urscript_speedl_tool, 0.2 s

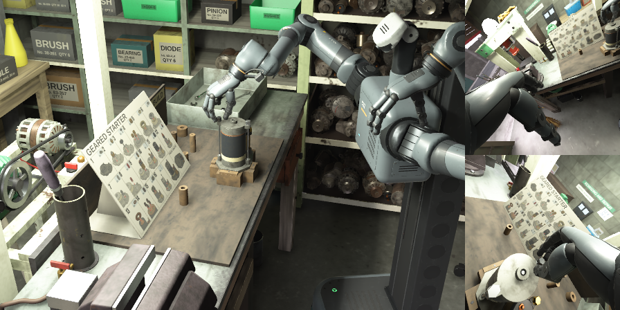R -45 822 1696, -4 100 0, -96 -4 -29, 20, tips 17 28 123, 25 65 125, 6 65 124, -13 40 67. L 370 598 1197, 0 100 -1, 100 0 8, 96, tips 17 13 122, 29 -106 123, 6 -107 125, -18 -107 121. Base. Camera 1848, 0 49 87, 100 1 0

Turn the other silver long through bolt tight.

speedl(in_tool([-0.008, -0.003, 0.000, -0.01, 0.08, -1.76]), a=5) # right
rq_move(203) # right
set_thumb([0.000, 0.000, 0.000]) # right
set_index([0.000, 0.000, 0.000]) # right
set_middle([0.000, 0.000, 0.000]) # right
set_ring([0.000, 0.000, 0.000]) # right
speedl(in_tool([0.000, 0.000, 0.000, 0.00, 0.00, 0.00]), a=5) # left
rq_move(0) # left
set_thumb([0.000, 0.000, 0.000]) # left
set_index([0.000, 0.000, 0.000]) # left
set_middle([0.000, 0.000, 0.000]) # left
set_ring([0.000, 0.000, 0.000]) # left
set_base([0.000, 0.000, 0.00])
